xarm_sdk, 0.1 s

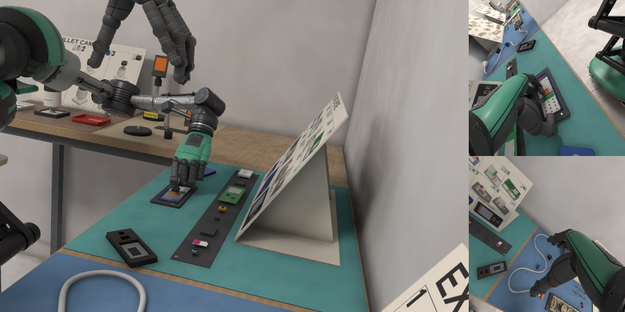R 480 -189 307, 0 0 -100, 100 0 0, 96, tips 15 -12 123, 21 106 124, 4 106 125, -13 107 122, -28 104 102. L 471 182 4, -1 0 -100, 7 100 0, 28, tips 17 -17 107, 16 -76 108, 6 -44 71, -10 -40 63, -22 -40 55. Base. Camera 666 -713 359, -9 96 -27, 98 13 14
right.set_servo_cartesian([480.2, -188.8, 307.5, -180.0, 0.0, 90.0])
right.set_gripper_position(850)
right.move_thumb(14.9, -12.0, 123.1)
right.move_index(21.1, 105.6, 124.2)
right.move_middle(3.9, 106.3, 125.3)
right.move_ring(-12.5, 106.7, 121.6)
right.move_little(-28.1, 104.4, 102.2)
left.set_servo_cartesian([471.5, 182.3, 4.4, 179.9, -0.7, 175.8])
left.set_gripper_position(248)
left.move_thumb(16.6, -17.1, 107.0)
left.move_index(16.2, -76.3, 108.0)
left.move_middle(6.3, -44.0, 70.9)
left.move_ring(-9.9, -39.8, 62.7)
left.move_little(-21.8, -40.1, 55.0)
base.move(0.0, 0.0, 0.0)

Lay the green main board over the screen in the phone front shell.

right.set_servo_cartesian([480.4, -188.8, 307.5, -180.0, 0.0, 90.0])
left.set_gripper_position(251)
left.move_thumb(16.6, -17.7, 107.0)
left.move_index(15.8, -76.0, 108.0)
left.move_middle(6.3, -43.9, 73.6)
left.move_ring(-10.0, -40.0, 65.6)
left.move_little(-21.9, -40.1, 57.3)
base.move(0.1, 0.0, 0.0)
